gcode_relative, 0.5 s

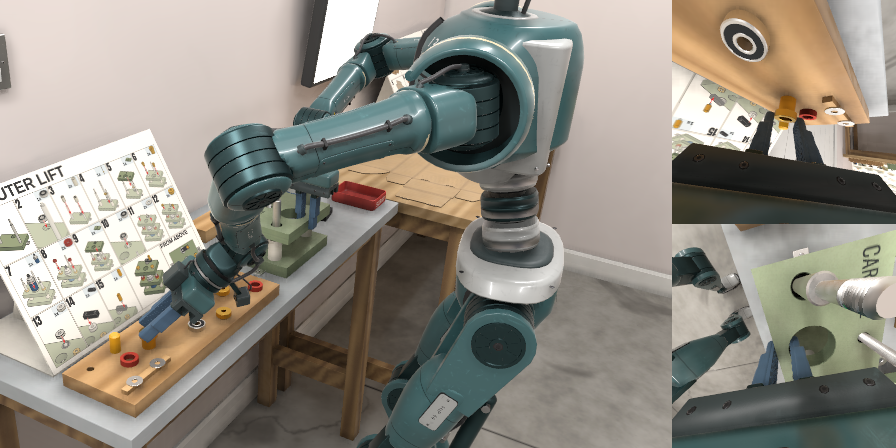R 362 -102 67, 1 -1 -100, 99 -17 1, 17. L 483 323 38, 62 36 -70, -50 86 0, 28. Base. Camera -30 1163 687, 23 -88 -43, -96 -28 7

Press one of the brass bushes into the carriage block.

T1 G91 G1 X0.6 Y0.1 Z-5.2 A0.0 B0.2 C0.0 S0.0
T2 G91 G1 X0.0 Y0.0 Z0.0 A0.0 B0.0 C0.0 S0.0
